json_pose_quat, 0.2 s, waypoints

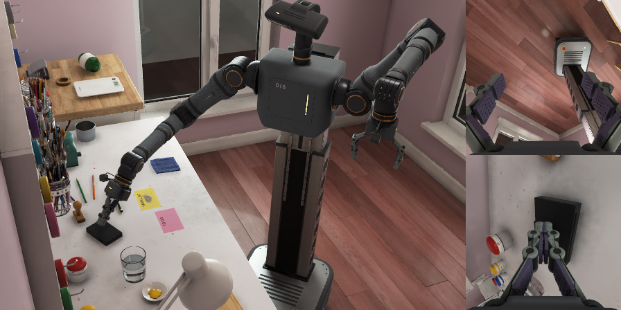R 559 -519 47, 61 -22 -76, -72 25 -64, 0. L 405 335 453, 0 0 -100, 0 -100 0, 106. Camera 1808 466 1346, -78 -31 -55, -39 92 3
{"right": {"position": [0.559, -0.519, 0.047], "rotation": [0.197, -0.543, 0.766, -0.281], "gripper": 0.000}, "left": {"position": [0.405, 0.335, 0.453], "rotation": [0.001, -1.000, 0.000, 0.002], "gripper": 0.106}}

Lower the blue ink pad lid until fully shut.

{"right": {"position": [0.518, -0.488, 0.040], "rotation": [0.193, -0.537, 0.772, -0.280]}, "left": {"position": [0.401, 0.337, 0.454], "rotation": [0.000, -1.000, 0.000, 0.000]}}
